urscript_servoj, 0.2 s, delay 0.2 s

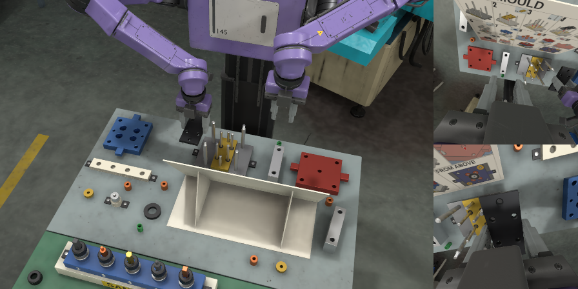R joints 118 29 50 130 -68 -65 111, 336 -89 976, 0 0 -100, -3 -100 0, 58. L joints 151 37 42 114 -18 -91 76, 418 172 1179, -8 1 -100, 0 -100 -1, 32. Torso joints 848. Base. Camera 1202 211 1975, -62 -17 -77, -26 97 0
servoj([2.0659, 0.5042, 0.8735, 2.2766, -1.1879, -1.1409, 1.9349]) # right
rq_move(99) # right
servoj([2.6354, 0.6461, 0.7309, 1.9856, -0.3129, -1.5924, 1.3283]) # left
rq_move(168) # left
set_torso([0.848])
set_base([0.000, 0.000, 0.0000])

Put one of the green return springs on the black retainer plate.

servoj([1.9885, 0.2030, 0.9954, 2.1232, -1.1307, -1.1240, 2.0725]) # right
rq_move(126) # right
servoj([2.5068, 0.6640, 0.6515, 2.2439, -0.6016, -1.2684, 1.3872]) # left
set_base([0.000, 0.000, -0.0005])
